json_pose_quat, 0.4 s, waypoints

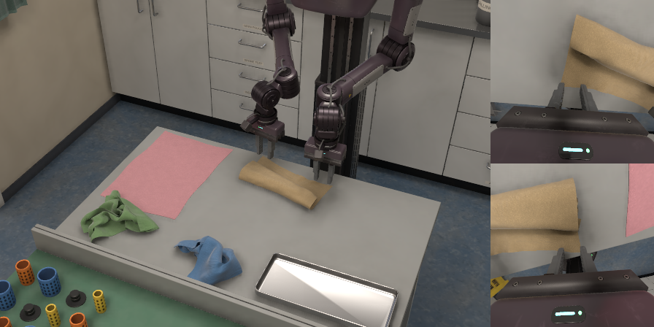R 333 -103 874, 0 0 -100, -22 -98 0, 30. L 377 101 874, 0 0 -100, 0 -100 0, 30. Base. Camera 1780 501 2069, -71 -33 -62, -41 91 -1
{"right": {"position": [0.333, -0.103, 0.874], "rotation": [0.000, 0.994, -0.109, 0.001], "gripper": 0.030}, "left": {"position": [0.377, 0.101, 0.874], "rotation": [0.001, -1.000, 0.002, -0.001], "gripper": 0.030}, "base": [0.000, 0.000, 0.000]}

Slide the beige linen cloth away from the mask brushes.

{"right": {"position": [0.332, -0.100, 0.856], "rotation": [0.001, 0.993, -0.121, -0.001]}, "left": {"position": [0.381, 0.103, 0.856], "rotation": [0.001, -1.000, 0.007, 0.000]}}
